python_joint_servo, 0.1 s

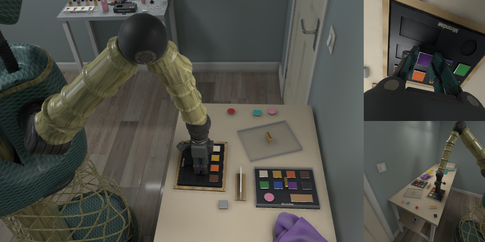R joints 145 27 -6 129 -60 -22 73, 532 -369 31, -1 0 -100, 59 81 0, 37. Torso joints 578. Base. Camera 132 -1164 1136, 28 66 -69, 88 -47 -9
arm.servo_j([2.531, 0.471, -0.097, 2.260, -1.040, -0.376, 1.274])
arm.gripper.move(0.037)
torso.move(0.578)
base.move(0.000, 0.000, 0.000)

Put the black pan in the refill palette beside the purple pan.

arm.servo_j([2.547, 0.476, -0.097, 2.263, -1.033, -0.389, 1.266])
